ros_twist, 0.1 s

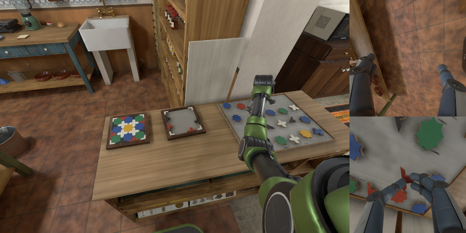R 639 -612 870, 0 2 -100, -49 87 2, 8, tips 0 -12 145, 12 13 146, -12 13 146. L 166 491 651, 13 42 -90, -27 -85 -44, 126, tips 0 75 145, 12 -74 147, -12 -74 146. Base. Head -12 47. Camera 111 -18 1499, 66 -14 -73, -21 -98 0

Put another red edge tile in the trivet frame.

right_twist: {linear: {x: 0.074, y: 0.286, z: 0.005}, angular: {x: 0.02, y: 0.07, z: -0.44}}
right_gripper: {position: 0.000}
right_thumb: {thumb_x: 0.000, thumb_y: 0.010, thumb_z: 0.000}
right_index: {index_x: 0.000, index_y: -0.011, index_z: 0.000}
right_middle: {middle_x: 0.000, middle_y: -0.011, middle_z: 0.000}
left_twist: {linear: {x: 0.000, y: 0.000, z: 0.000}, angular: {x: 0.00, y: 0.00, z: 0.00}}
left_gripper: {position: 0.126}
left_thumb: {thumb_x: 0.000, thumb_y: 0.000, thumb_z: 0.000}
left_index: {index_x: 0.000, index_y: 0.000, index_z: 0.000}
left_middle: {middle_x: 0.000, middle_y: 0.000, middle_z: 0.000}
cmd_vel: {linear: {x: 0.000, y: 0.000}, angular: {z: 0.00}}
head: {pan: 0.00, tilt: 0.00}
